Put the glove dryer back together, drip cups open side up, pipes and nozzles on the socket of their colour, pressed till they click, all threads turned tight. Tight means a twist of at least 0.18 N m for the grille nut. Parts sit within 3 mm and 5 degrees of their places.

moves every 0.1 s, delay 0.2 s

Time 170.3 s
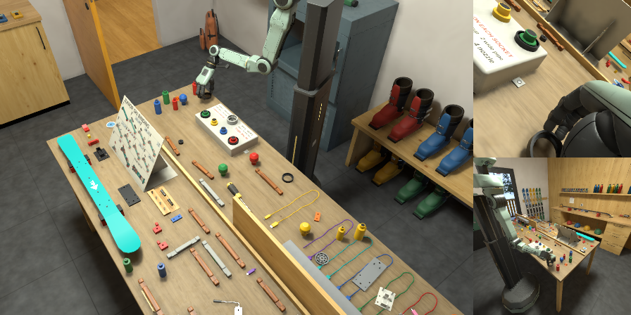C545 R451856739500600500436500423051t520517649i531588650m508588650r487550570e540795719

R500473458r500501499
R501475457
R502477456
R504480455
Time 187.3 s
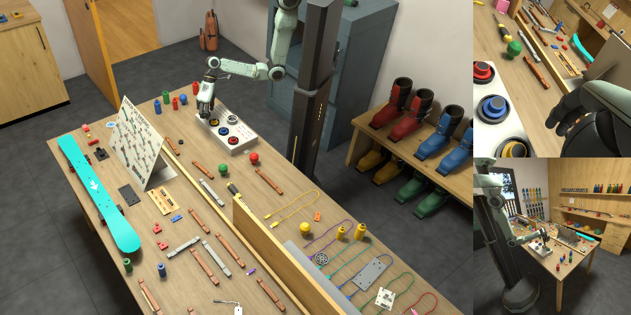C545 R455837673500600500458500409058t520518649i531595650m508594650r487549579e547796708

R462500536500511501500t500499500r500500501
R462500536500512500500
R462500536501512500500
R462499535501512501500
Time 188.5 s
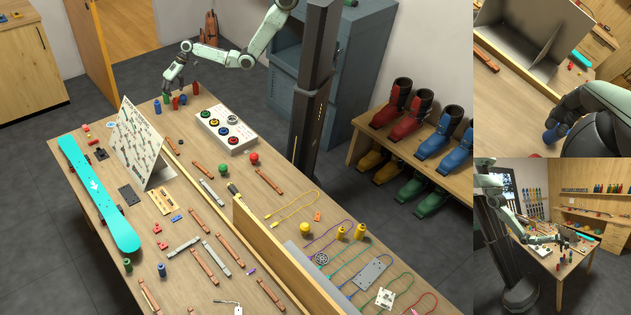C545 R404836722501600500418500443056t520518649i531594650m508593650r487549580e509784721

R466502531500510501500
R478510520500507501500
R491517508
R499513501501501501500
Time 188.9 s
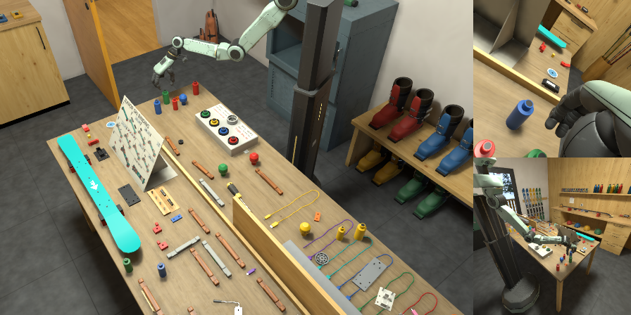C545 R391838735501600499411500455056t520518649i531594650m508593650r487549580e497775727

hold
R500501499
hold
hold
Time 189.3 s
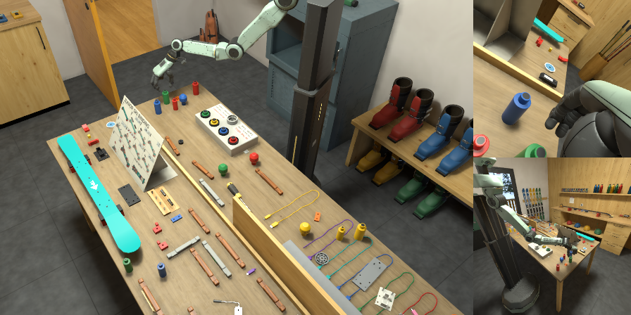C545 R390841735500600500410500456056t520518649i531594650m508593650r487549580e497775728

hold
R501507499
R501514499t500502500i500498500m500498500
R500520500t500505500i500495500m500495500
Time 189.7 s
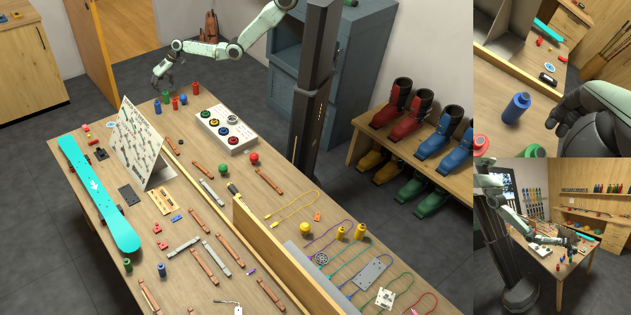C545 R390843735500600500410500456056t520518649i531594650m508593650r487549580e497775727

R499523500
R500522500t500505500i500495500m500495500
R500516499t500504500i500495500m500495500
R501509500t500504500i500495500m500495500
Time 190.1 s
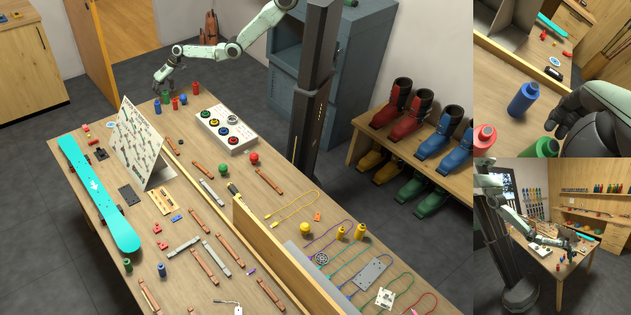C545 R390853735500600500410500456045t520524649i531588650m508587650r487549580e494773728

Rt500504500i500495500m500495500
R500499500t499504500i500495500m500495500
Rt499504500i500495500m500495500
Rt500505500i500495500m500495500
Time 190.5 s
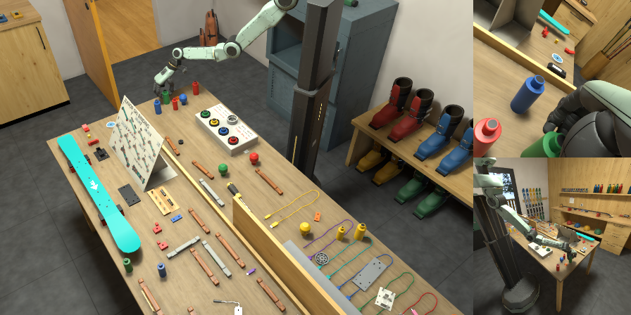C545 R390855735500600500410500456035t520528649i531582650m508582650r487549580e494773728

Rt500500499i500495500m500501500
Rt500505499i500499500m500499499r500500499
Rt501510498i499498499m500496498r500500497
Rt501514497i499497498m500494498r500500496
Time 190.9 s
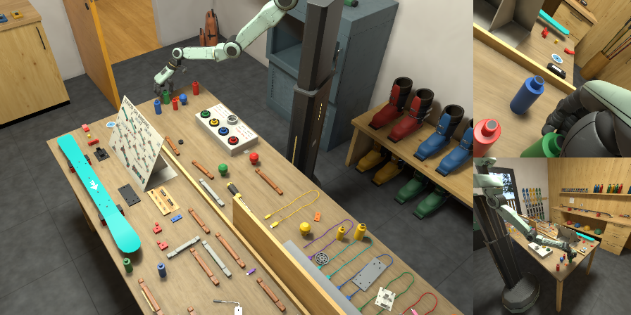C545 R390854735500600500410500456033t519528649i531579650m508580650r487549580e494773728

Rt501510498i499496499m500496499
Ri499495499m500495499r500500497
R500500500r500500497
R500498500m500494498r500500497
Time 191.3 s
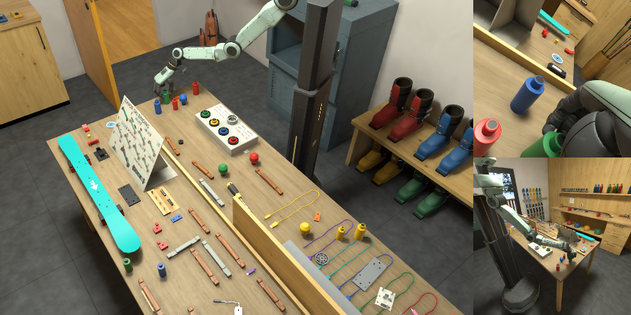C545 R390855735500600500410500456031t520530648i531580650m508580650r487549576e494773728

R500489500t501510498r500500497
R501478499r500501497
R504467496r500501497
R506460494t500511498i499494499r500501497
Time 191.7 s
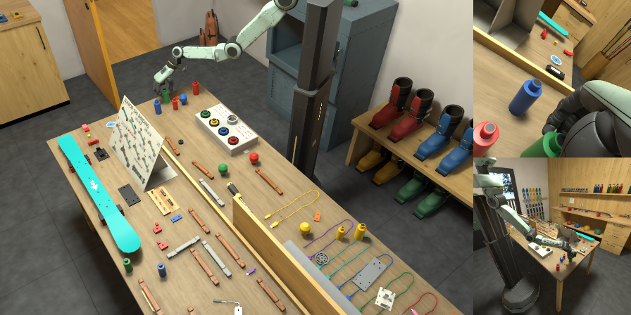C545 R390850735500600500410500456031t520530648i531580650m508580650r487549572e496774728

R511461489t500513497i499493498m499493498r500501497
R516463483r500501498
R520466479r500502499
R526470473
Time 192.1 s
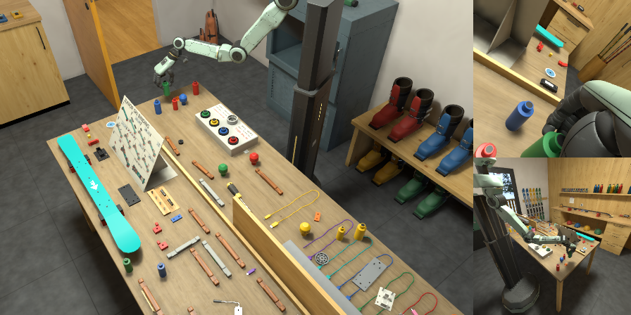C545 R395832730499600500410499456030t519530648i530579650m508579650r487550568e503780724

R532475467
R535479464
R537482464
R539488465
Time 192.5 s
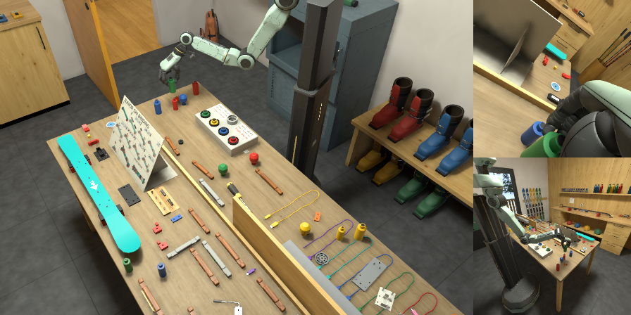C545 R408820716499600500410499456030t519530648i530579650m508579650r487552568e515787717

R541494467
R543501468
R545507470
R546511472
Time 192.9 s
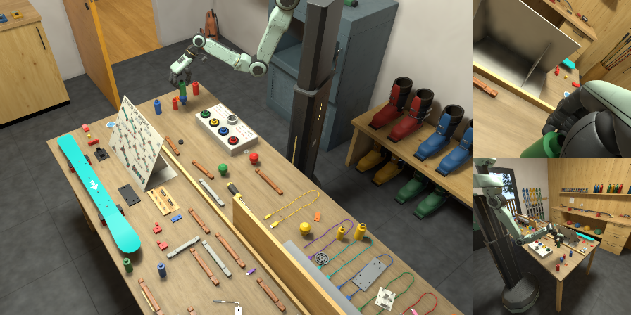C545 R426817701499600500410499456030t519530648i530579650m508579650r487552568e531793711

R545515474
R544516476
R538517480
R522521488
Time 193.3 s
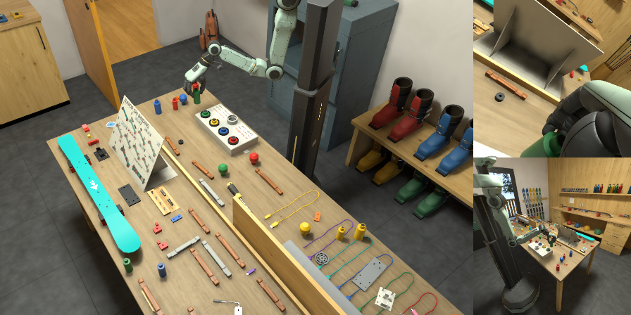C545 R447823689499600500410500456030t519530648i530579650m508579650r487552568e552796709

R508521495
R501513499
hold
hold
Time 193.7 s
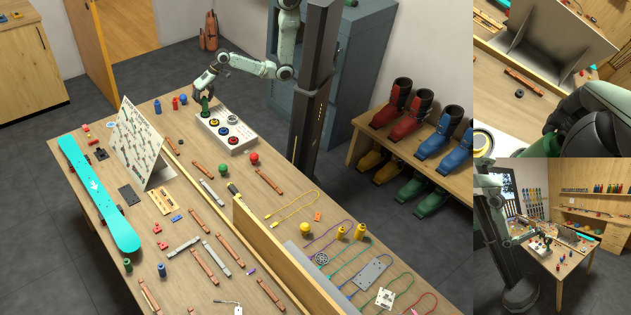C545 R453831686500600500410500456030t519530648i530579650m508579650r487552568e561796709

hold
hold
hold
hold
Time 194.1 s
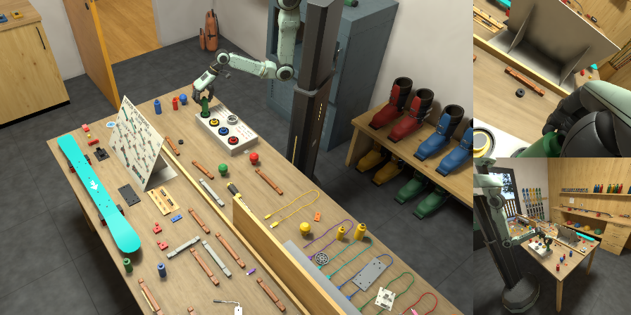C545 R453831686500600500410500456030t519530648i530579650m508579650r487552568e561796709

R499501501t501523494i499489497m500489496r500499501
R500504501t503537487i498482494m500482492
R500506501t504542484i498479493m499479491
R500507500t505542484i497479493r500500499
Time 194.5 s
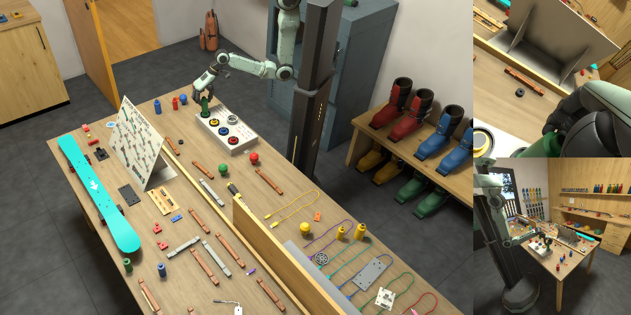C545 R452832686500600500410500456029t519531648i531579650m508579650r487551569e561796709

R500506500m499478491
R500504500t505542483
Ri497479493
hold
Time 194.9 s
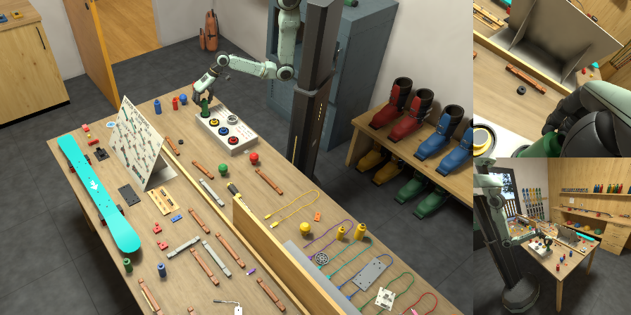C545 R452834686500600500410500456028t519531648i531578650m507579650r487551568e561796709

hold
R500506500
R500514500
R500517500
R501519500
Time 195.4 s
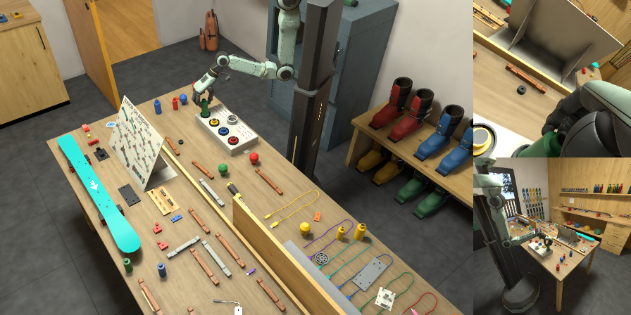C545 R452836686500600500410500456028t519532648i531578650m507579650r487551568e562796709

R500519500
hold
R499513500
R500508500
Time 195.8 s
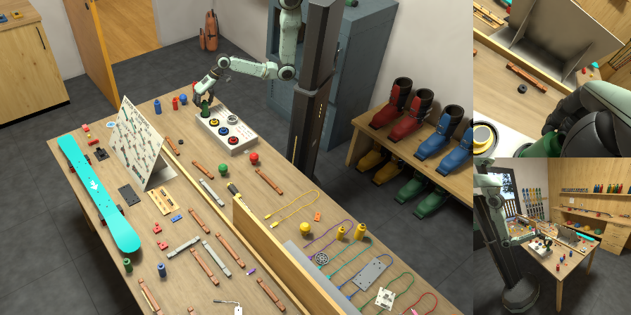C545 R453837686498600500410498456028t519531648i531577649m507578649r487551568e562796709

R500503500
R500498500
R500498500
hold
